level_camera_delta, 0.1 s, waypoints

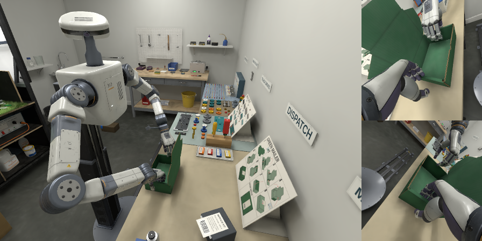R -134 765 674, 5 100 1, 21 -2 98, 36, tips 15 21 124, 21 72 125, 4 72 125, -13 73 122, -27 75 109. L -84 730 911, 2 100 -3, -48 3 88, 34, tips 15 -21 125, 21 -74 125, 4 -67 123, -12 -73 121, -28 -75 109. Base. Camera 812, 0 47 88, 100 -1 0

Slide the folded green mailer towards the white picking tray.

R503468496500511503500t500500500i500500500m500500500r500499500l500500500 L497512502503503502505t500500500i498531489m505462503r500501500l500500500 B500500500
